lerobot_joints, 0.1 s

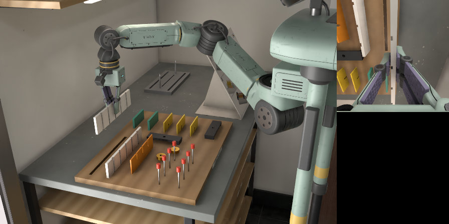R joints 31 118 -88 85 -62 94 -47, 748 144 140, 0 0 -100, 98 21 0, 8. Torso joints 617. Base. Camera -77 1081 690, 49 -76 -42, -85 -53 -3
{"j1.pos": 30.7, "j2.pos": 117.8, "j3.pos": -88.4, "j4.pos": 84.5, "j5.pos": -62.4, "j6.pos": 93.8, "j7.pos": -46.9, "grip.pos": 6, "t1.pos": 617.5, "forward.pos": 0.0, "left.pos": 0.0, "turn_left.pos": 0.0}

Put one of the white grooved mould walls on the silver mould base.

{"j1.pos": 30.9, "j2.pos": 117.8, "j3.pos": -88.4, "j4.pos": 84.5, "j5.pos": -62.4, "j6.pos": 93.9, "j7.pos": -47.0, "grip.pos": 0, "t1.pos": 617.5, "forward.pos": 0.0, "left.pos": 0.0, "turn_left.pos": 0.0}
